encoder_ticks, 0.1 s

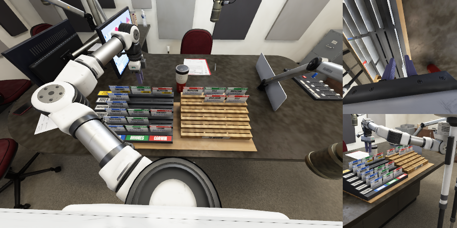R joints -61 103 85 81 78 97 69, 786 191 242, 0 0 -100, 100 0 0, 26. Torso joints 610. Base. Head 2 52. Camera 245 2 634, 61 2 -79, 3 -100 0
1357,3217,3012,2967,2936,3154,2828,26,610,0,0,2048,2067,2644

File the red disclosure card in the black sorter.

1381,3236,2997,3011,2912,3162,2754,26,610,0,0,2048,2067,2644
